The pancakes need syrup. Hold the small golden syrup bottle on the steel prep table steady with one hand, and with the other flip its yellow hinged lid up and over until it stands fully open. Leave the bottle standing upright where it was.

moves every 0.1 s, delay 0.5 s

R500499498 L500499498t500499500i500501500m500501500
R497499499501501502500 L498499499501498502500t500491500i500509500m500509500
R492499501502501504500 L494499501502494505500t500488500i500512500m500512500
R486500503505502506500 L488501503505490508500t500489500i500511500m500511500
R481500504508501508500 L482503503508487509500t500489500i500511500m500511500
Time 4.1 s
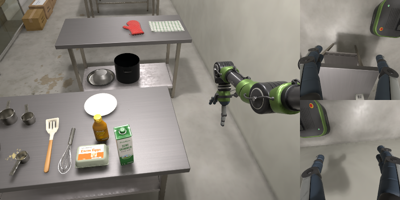C544 R702698449500600500487500599126t500425646i512574647m488574647e710612386 L593698435500600500513500401126t500575645i512426647m488426647e601612371

R477499504511501508500 L477503502511486510500t500489500i500511500m500511500
R475497503513500508500 L475502501513485510500t500497500i500500499m500500499
R474495502514500508500 L475501500514485510500t500491501i500506501m500506501
R474493501514500508500 L475501499514485509500t500497500i500503500m500503500
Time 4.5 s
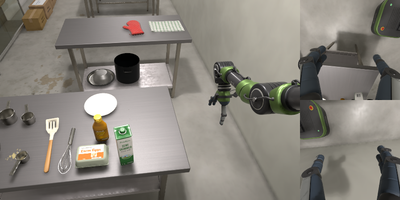C544 R700698450496600502489497599126t500425646i512574647m488574647e710613385 L591699436495600502518503402110t500564646i512437647m488437647e601613371

R474490500514500508500 L476500498514485508500
R473488499514500508500 L477499498514485508500t500499499i500503499m500503499
R472486498513500508500 L477497497514485508500t500489500i500508500m500508500
R472485497513499508500 L477496497515486508500t500500499i500500499m500500499
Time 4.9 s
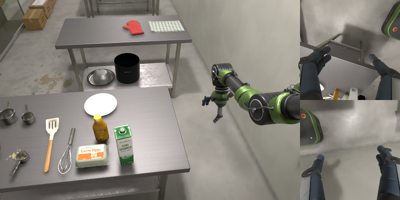C544 R691698452487598517490482598126t500425646i512574647m488574647e710620376 L582700438482597515534520408095t500556646i512444647m488444647e600620362

R472483497513499508500 L477496497515486508500t500501500i500499500m500499500
R471482495513499507500 L477496497515485508500i500498500m500498500
R470481495513500507500 L477495497515485507500t500502500i500499500m500499500
R470481495513500507500 L477494497515485507500
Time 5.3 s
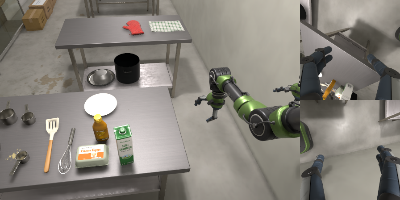C544 R681694453478592533493465593126t500425646i512574647m488574647e709626366 L573700438469591526547539421083t500551646i512450647m488450647e600626353

R469481495513499507500 L477495496515485507500
R469480495512499507500 L476494497515485508500
R469480496512499507500 L476495497514485508500
R468480496512500507500 L476494497514485507500
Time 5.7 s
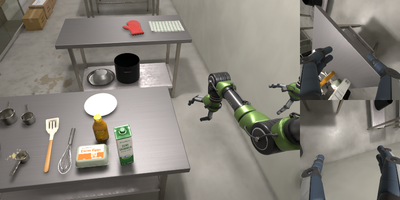C544 R670688452470583546495450587126t500425646i512574647m488574647e709631358 L564698437455582535556556439084t500551646i512450647m488450647e600630345

R468480496512500507500 L475495497514485507500
R467480496512500507500 L474495497515485507500
R467480496512500507500 L473495497514485508500
R467481496512500508500 L473494497514485508500
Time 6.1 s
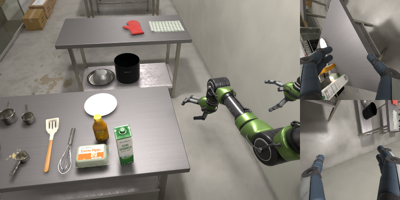C544 R660682451464574557499439579126t500425646i512574647m488574647e708633352 L556696437443572539560569459085t500552646i512450646m488450646e600632340

R467481497512500508500 L473495497514484508500
R466481497512500508500 L473495497514484507500
R466482497512500508500 L472496497514484507500
R466482498512500508500 L472495498514485507500
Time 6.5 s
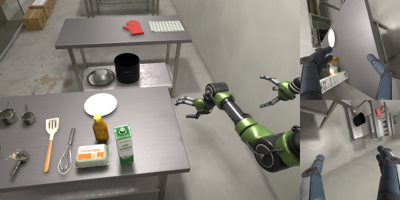C544 R647674450458560568505427568126t500425646i512574647m488574647e707635346 L546694436429559538558580486085t500552646i512449646m488450646e600634335

R466482498512500508500 L472495497514485507500
R466482498513499508500 L472494498515485507500
R466482497513499508500 L472494498515485506500
R467482496514499509500 L472494498515485506500
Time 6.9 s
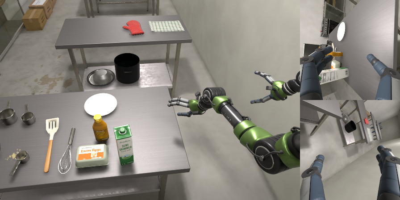C544 R634667450453546576513419557126t500425646i512574647m488574647e706635343 L535693435417546532551585511085t500552646i512449646m488449646e600634335

R470482496513500509500 L475494499514487505500
R475485496511500508500 L479495499512489504500
R483489497508499505500 L486496499508493503500
hold
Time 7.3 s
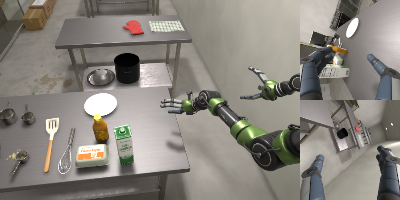C544 R622660450450529581520412544126t500425646i512574647m488574647e704635342 L524691435409534522540585535085t500552646i512449646m488450646e598633338

hold
L502498499501500500500
hold
L501499499
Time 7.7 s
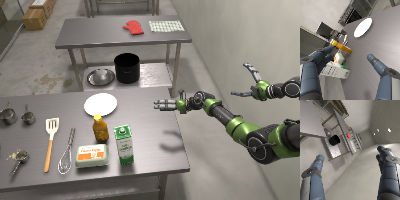C544 R612655449448513584529409531126t500425646i512574647m488574647e702635341 L516689434405527514530580552085t500552646i512449646m488450646e595631342

hold
R501499498
hold
R502499498
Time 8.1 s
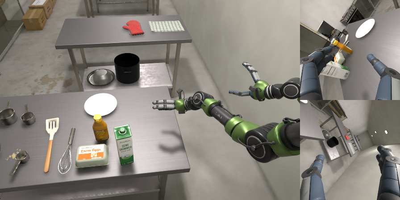C544 R611654449447511584529409530126t500425646i512574647m488574647e702635341 L516689434404526513529579554085t500552646i512449646m488450646e595631342

hold
hold
hold
R501498499
hold
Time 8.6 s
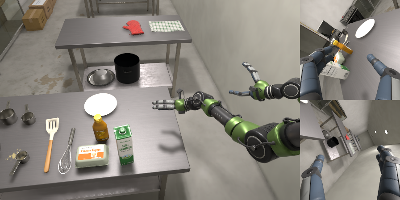C544 R611654449447511584529409530126t500425646i512574647m488574647e702635341 L515689434404526513529579554085t500552646i512449646m488450646e595631342

L501498499
Re499503501 Le500503501
hold
Re499507501 Le501508500
Re499508502 Le501509499
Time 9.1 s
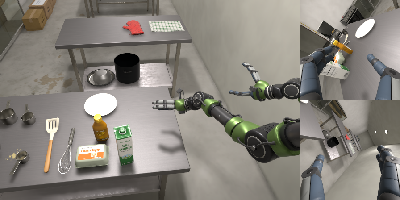C544 R611654449447511584529409530126t500425646i512574647m488574647e702635341 L515689434404526513529579554085t500552646i512449646m488450646e595631342

Re499511502 Le501512498
Re499511502 Le501512498
Re499512502 Le501513499
Re498513502 Le501514499
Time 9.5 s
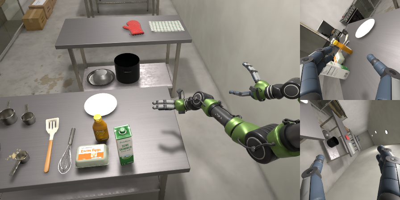C544 R611654449447511584529409530126t500425646i512574647m488574647e702636341 L515689434404526513529579554085t500552646i512449646m488450646e595632342

Re498514503 Le501516498
Re498515503 Le501517498
Re498517503 Le501519498
R501498499e497518504 L501498499e501520499
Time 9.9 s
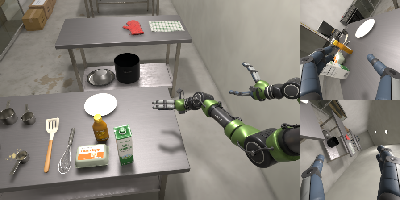C544 R611654449447511584529409530126t500425646i512574647m488574647e701640341 L515689434404526513529579554085t500552646i512449646m488450646e595637340

Re497519504 Le501521499
Re496519505 Le501521499
Re496520505 Le501522500
Re496521505 Le500523500
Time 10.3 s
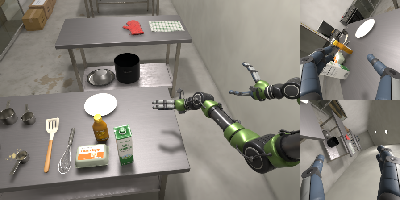C544 R611654449447511584529409530126t500425646i512574647m488574647e701644341 L515689434404526513529579554085t500552646i512449646m488450646e596641339

Re495522506 Le500524501
Re495522506 Le500524501
Re495522507 Le500524502
Re494521507 Le499524502
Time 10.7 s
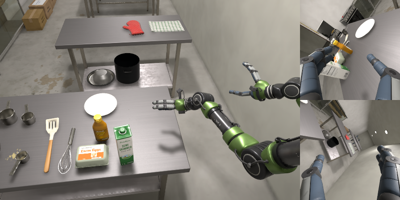C544 R611654449447511584529409530126t500425646i512574647m488574647e700652343 L515689434404526513529579554085t500552646i512449646m488450646e596651338

Re494521508 Le499524503
Re494521508 Le499524504
Re493521508 Le499524504
Re493521509 Le499523505
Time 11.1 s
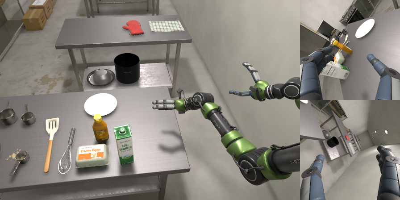C544 R611654449447511584529409530126t500425646i512574647m488574647e699660344 L515689434404526513529579554085t500552646i512449646m488450646e597659337

Re493520509 Le498523505
Re493520509 Le498523506
Re492520510 Le498523506
Re492520510 Le498523507
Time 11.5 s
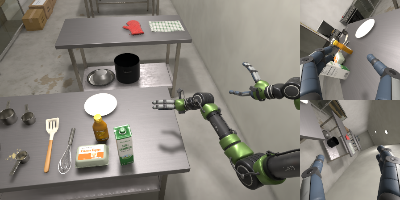C544 R611654449447511584529409530126t500425646i512574647m488574647e696668347 L515689434404526513529579554085t500552646i512449646m488450646e596668337

Re491519511 Le498523507
Re491519511 Le497522508
Re491518511 Le497522508
Re491518511 Le497521509
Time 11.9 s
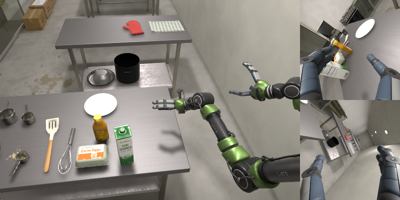C544 R611654449447511584529409530126t500425646i512574647m488574647e694675350 L515689434404526513529579554085t500552646i512449646m488450646e596677339

Re491517511 Le497521509
Re491517512 Le497521509
Re490516512 Le496521510
Re490516512 Le496520510
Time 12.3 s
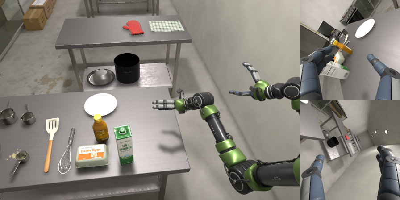C544 R611654449447511584529409530126t500425646i512574647m488574647e691682353 L515689434404526513529579554085t500552646i512449646m488450646e595685341

Re490515512 Le496520511
Re490515512 Le496520511
Re490515512 Le496520511
Re490514513 Le496519512
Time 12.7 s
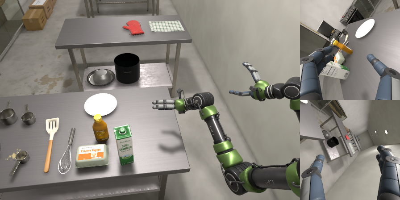C544 R611654449447511584529409530126t500425646i512574647m488574647e688688357 L515689434404526513529579554085t500552646i512449646m488450646e594693343

Re490514513 Le496519512
Re490513513 Le495518512
Re490513512 L502499499e495518512
Re490512512 Le495517512
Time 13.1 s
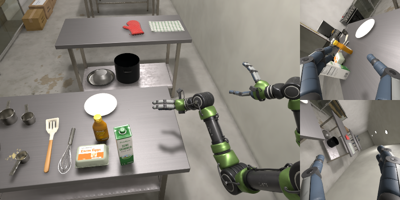C544 R611654449447511584529409530126t500425646i512574647m488574647e684694361 L515689434404526513529579554085t500552646i512449646m488450646e593700346

Re490512512 Le495517513
Re491510511 L501499499e495515512
Re492509510 Le496513511
R502500499e494507509 Le496510510
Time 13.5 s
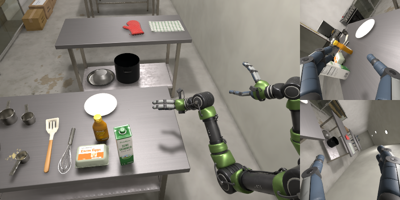C544 R611654449447511584529409530126t500425646i512574647m488574647e681699366 L515689434404526513529579554085t500552646i512449646m488450646e591707350

Re494507508 Le497509509
Re495506507 Le497508508
Re495505506 Le497508508
Re496504506 L501500499e498507507
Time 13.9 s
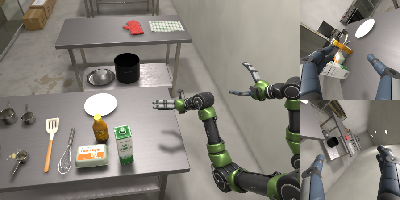C544 R611654449447511584529409530126t500425646i512574647m488574647e677702370 L515689434404526513529579554085t500552646i512449646m488450646e590713354

Re496504505 Le498506506
hold
R501500499e497503504 Le498504505
Re498503503
